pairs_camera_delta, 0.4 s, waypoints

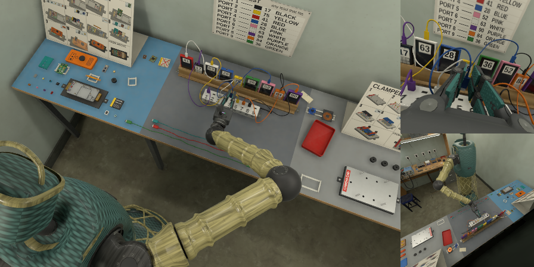R 150 -183 1495, 36 -84 40, 93 35 -10, 15. Base. Camera 2242, 0 -38 -93

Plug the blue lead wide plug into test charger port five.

position x=+5 y=-1 z=+23 rotation rx=+2.0 ry=+2.3 rz=-1.0 grip=-15 | base forward=+0 left=+0 turn_left=+0.0
